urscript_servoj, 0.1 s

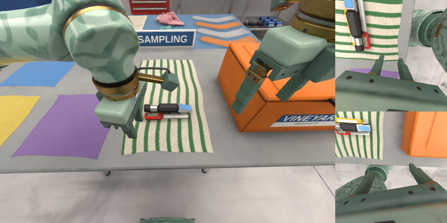R joints 118 46 -67 126 -117 141 15, 379 -180 194, 0 0 -100, 29 -96 0, 96. L joints 113 29 -80 127 -117 119 139, 379 79 102, 0 -1 -100, -98 19 -1, 38. Torso joints 200. Base. Head 0 52. Camera 205 0 376, 62 0 -78, 0 -100 0
servoj([2.0588, 0.7960, -1.1657, 2.2005, -2.0389, 2.4668, 0.2668]) # right
rq_move(32) # right
servoj([1.9639, 0.5018, -1.3995, 2.2137, -2.0402, 2.0684, 2.4201]) # left
rq_move(166) # left
set_torso([0.200])
set_base([0.000, 0.000, 0.0000])
set_head([-0.0003, 0.8996])

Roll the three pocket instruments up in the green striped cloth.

servoj([2.0168, 0.7763, -1.1579, 2.2249, -2.0533, 2.4450, 0.3399]) # right
rq_move(44) # right
servoj([1.9687, 0.5154, -1.4151, 2.2273, -2.0292, 2.0457, 2.2996]) # left
set_base([0.000, 0.000, -0.0001])
